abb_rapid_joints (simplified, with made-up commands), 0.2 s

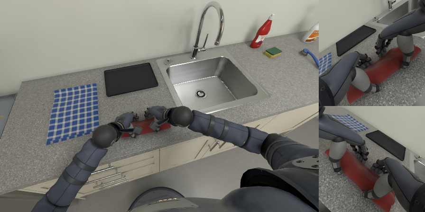R joints 22 38 -54 117 20 -57 51, 450 -61 19, 1 27 -96, 95 29 9, 69, tips 15 4 125, 21 88 125, 4 89 125, -12 89 121, -27 91 109. L joints 11 21 -43 116 9 -67 42, 447 15 19, 2 -27 -96, -97 22 -9, 68, tips 15 -5 124, 21 -88 125, 4 -89 125, -13 -89 122, -28 -89 109. Torso joints 824. Base. Head -14 54. Camera 120 -18 616, 57 -14 -81, -24 -97 0
T_ROB_R: MoveAbsJ [22.4,38.1,-53.9,117.4,20.3,-57.3,50.8], v10, fine, tool0;
T_ROB_R: g_MoveTo 69.2;
T_ROB_R: Set_thumb [14.6,4.4,124.7];
T_ROB_R: Set_index [20.9,88.4,125.1];
T_ROB_R: Set_middle [3.7,88.8,125.3];
T_ROB_R: Set_ring [-12.1,89.5,121.3];
T_ROB_R: Set_little [-27.4,90.8,108.7];
T_ROB_L: MoveAbsJ [11.3,20.6,-42.5,116.1,9.3,-67.0,42.1], v10, fine, tool0;
T_ROB_L: g_MoveTo 68.4;
T_ROB_L: Set_thumb [15.0,-5.0,124.5];
T_ROB_L: Set_index [20.9,-88.2,125.3];
T_ROB_L: Set_middle [3.8,-88.6,125.1];
T_ROB_L: Set_ring [-12.8,-89.2,121.7];
T_ROB_L: Set_little [-27.6,-89.2,109.2];
Set_torso [824.4];
Set_base [0.0,0.0,0.0];
Set_head [-13.9,54.1];

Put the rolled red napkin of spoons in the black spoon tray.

T_ROB_R: MoveAbsJ [22.3,38.0,-54.0,117.2,20.1,-57.1,50.8], v10, fine, tool0;
T_ROB_R: g_MoveTo 68.7;
T_ROB_R: Set_thumb [15.6,5.5,123.7];
T_ROB_R: Set_index [20.5,88.0,125.7];
T_ROB_R: Set_middle [3.6,89.1,125.3];
T_ROB_R: Set_ring [-12.0,89.9,121.3];
T_ROB_R: Set_little [-27.3,91.0,108.8];
T_ROB_L: MoveAbsJ [11.2,20.6,-42.5,116.0,9.4,-66.9,42.1], v10, fine, tool0;
T_ROB_L: g_MoveTo 68.7;
T_ROB_L: Set_thumb [15.3,-4.7,124.4];
T_ROB_L: Set_index [21.1,-88.6,124.9];
T_ROB_L: Set_middle [3.9,-89.3,125.1];
T_ROB_L: Set_ring [-12.7,-89.7,121.1];
T_ROB_L: Set_little [-27.8,-90.1,108.7];
Set_head [-13.8,54.1];
